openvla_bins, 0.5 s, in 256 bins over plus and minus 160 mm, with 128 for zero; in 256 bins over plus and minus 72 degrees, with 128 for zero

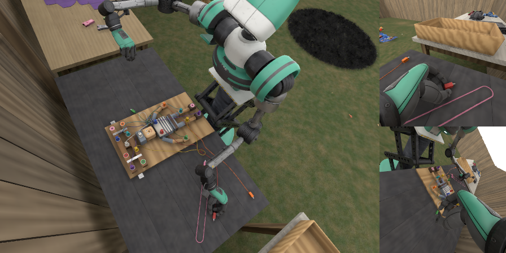R -315 -353 942, -23 60 77, 83 54 -17, 11, tips 22 31 124, 21 63 126, 5 50 120, -9 33 67, -20 34 60. L 116 398 858, -22 88 42, -97 -26 2, 8, tips 22 -31 125, 21 -64 125, 5 -45 116, -9 -33 67, -20 -34 60. Base. Camera 928, 12 -46 -88

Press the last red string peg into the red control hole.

128 128 128 128 128 128 30 128 128 128 128 128 128 128 128 128 128 128 128 128 128 128 127 131 130 128 128 128 18 128 126 129 128 130 128 128 128 128 128 128 128 128 128 128 128 128 128
